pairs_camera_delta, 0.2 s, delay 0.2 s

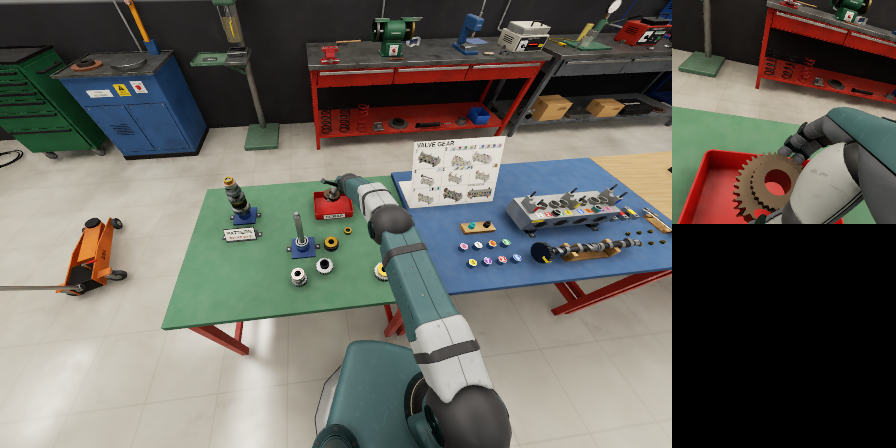R -17 -143 1056, -42 46 78, 29 -75 60, 67, tips 15 3 125, 21 86 125, 4 85 125. Base. Camera 841, 0 -62 -79

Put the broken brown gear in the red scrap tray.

position x=+3 y=-1 z=+6 rotation rx=+0.4 ry=+0.3 rz=+0.4 grip=-15 thumb thumb_x=+2 thumb_y=+33 thumb_z=-4 index index_x=-1 index_y=-21 index_z=-2 middle middle_x=+1 middle_y=-13 middle_z=-2 | base forward=+0 left=+0 turn_left=+0.0
